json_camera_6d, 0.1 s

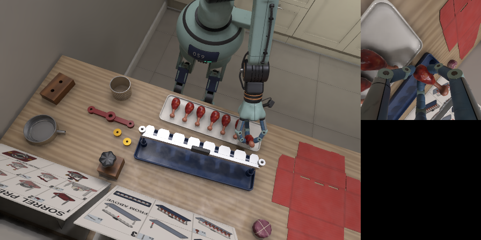R 248 65 933, 4 89 46, -1 46 -89, 28, tips 0 -21 145, 20 12 145, -19 11 145. Base. Camera 910, 9 -45 -89
{"arm": {"position": [0.248, 0.065, 0.933], "rotation": [0.999, -0.025, -0.029, -0.014, 0.459, -0.888], "gripper": 0.028, "thumb": [0.000, -0.021, 0.145], "index": [0.020, 0.012, 0.145], "middle": [-0.019, 0.011, 0.145]}, "base": [0.000, 0.000, 0.000]}

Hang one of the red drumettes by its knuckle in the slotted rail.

{"arm": {"position": [0.242, 0.073, 0.927], "rotation": [1.000, -0.010, 0.014, 0.017, 0.328, -0.944], "gripper": 0.013, "thumb": [0.000, 0.007, 0.127], "index": [-0.017, -0.010, 0.116], "middle": [0.018, -0.009, 0.117]}, "base": [0.000, 0.000, 0.000]}
